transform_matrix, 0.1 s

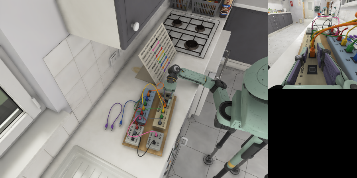R 597 -51 78, -1 96 -28, 100 2 1, 26. Base. Camera 481 707 1197, 25 -56 -79, -94 -34 -6
matrix: -0.019 1.000 -0.013 0.597 0.276 0.018 0.961 -0.051 0.961 0.015 -0.276 0.078; gripper: 0.026
base: 0.000 0.000 0.000

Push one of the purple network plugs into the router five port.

matrix: -0.008 1.000 0.002 0.596 0.281 0.000 0.960 -0.061 0.960 0.008 -0.281 0.083
